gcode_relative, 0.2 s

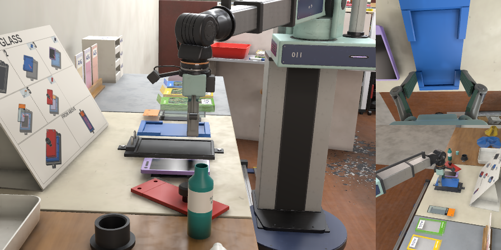R 696 -384 53, 0 0 -100, -100 -6 0, 91. Camera 1732 -333 381, -95 -6 -29, -7 100 2

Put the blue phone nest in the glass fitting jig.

G91 G1 X1.6 Y0.5 Z-0.4 A0.0 B0.0 C-0.3 S82.9
